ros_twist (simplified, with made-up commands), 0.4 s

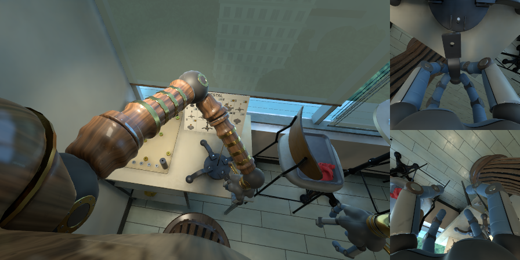R 304 -502 1133, 0 0 -100, 0 100 0, 80, tips 0 -50 179, 50 0 179, 0 50 179, -50 0 179. L 378 -120 976, 6 7 -100, 100 1 6, 30, tips 0 26 177, 23 -7 177, 5 -23 177, -24 6 176. Base. Camera 102 13 1902, 52 17 -84, 31 -95 -1

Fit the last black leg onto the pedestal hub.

right_twist: {linear: {x: 0.001, y: 0.004, z: 0.002}, angular: {x: 0.00, y: 0.00, z: 0.00}}
right_gripper: {position: 0.079}
right_thumb: {thumb_x: 0.000, thumb_y: 0.000, thumb_z: 0.000}
right_index: {index_x: 0.000, index_y: 0.000, index_z: 0.000}
right_middle: {middle_x: 0.000, middle_y: 0.000, middle_z: 0.000}
right_ring: {ring_x: 0.000, ring_y: 0.000, ring_z: 0.000}
left_twist: {linear: {x: 0.045, y: 0.031, z: -0.056}, angular: {x: 0.00, y: 0.00, z: -0.11}}
left_gripper: {position: 0.015}
left_thumb: {thumb_x: 0.000, thumb_y: 0.000, thumb_z: 0.000}
left_index: {index_x: 0.000, index_y: 0.000, index_z: 0.000}
left_middle: {middle_x: 0.000, middle_y: 0.000, middle_z: 0.000}
left_ring: {ring_x: 0.000, ring_y: 0.000, ring_z: 0.000}
cmd_vel: {linear: {x: 0.000, y: 0.000}, angular: {z: 0.000}}
